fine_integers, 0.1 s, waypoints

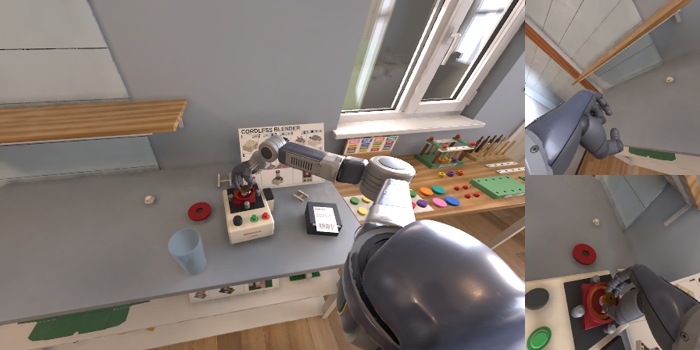R 594 -275 149, 0 0 -100, 90 43 0, 17, tips 14 30 124, 25 61 125, 7 61 125, -10 41 60, -21 40 55. L 482 318 333, 33 3 -94, -94 -8 -34, 15, tips 17 -25 106, 17 -68 108, 6 -44 74, -10 -40 66, -21 -39 59. Base. Head -33 39. Camera 106 -46 656, 65 -42 -64, -54 -84 0
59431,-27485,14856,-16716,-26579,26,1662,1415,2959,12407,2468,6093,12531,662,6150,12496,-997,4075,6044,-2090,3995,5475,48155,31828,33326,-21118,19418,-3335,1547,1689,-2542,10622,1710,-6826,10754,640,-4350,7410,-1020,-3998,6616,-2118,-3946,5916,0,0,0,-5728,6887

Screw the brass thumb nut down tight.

59458,-27464,14874,-20764,-23539,33,208,1715,4559,11907,2233,5076,12150,562,5350,12196,-1006,4079,5899,-2080,3996,5321,48087,31821,33357,-21118,19413,-3341,1470,1684,-2537,10623,1707,-6826,10749,641,-4354,7424,-1033,-4097,6508,-2140,-3946,5846,6,24,0,-5724,6887
